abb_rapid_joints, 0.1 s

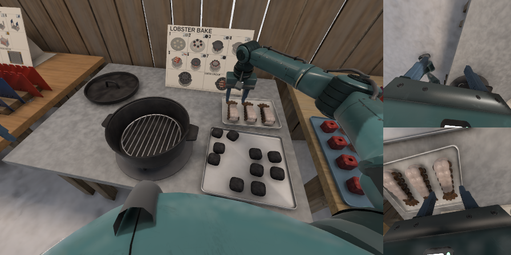R joints 73 40 -73 60 73 -85 -141, 594 -341 83, 6 -3 -100, 35 94 -1, 57. L joints 84 76 -76 107 -89 98 -85, 412 387 207, 1 0 -100, 90 -44 1, 88. Torso joints 320. Base. Camera 105 -19 526, 64 -16 -75, -25 -97 0
T_ROB_R: MoveAbsJ [72.6,39.7,-73.2,60.0,73.1,-85.1,-140.8], vmax, fine, tool0;
T_ROB_R: g_MoveTo 57.0;
T_ROB_L: MoveAbsJ [84.0,75.8,-75.7,107.1,-89.1,97.7,-84.7], vmax, fine, tool0;
T_ROB_L: g_MoveTo 87.9;
Set_torso [320.5];
Set_base [0.0,0.0,0.0];

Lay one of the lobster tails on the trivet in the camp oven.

T_ROB_R: MoveAbsJ [71.6,39.5,-73.3,59.7,72.7,-84.0,-140.8], vmax, fine, tool0;
Set_base [0.1,0.1,0.0];
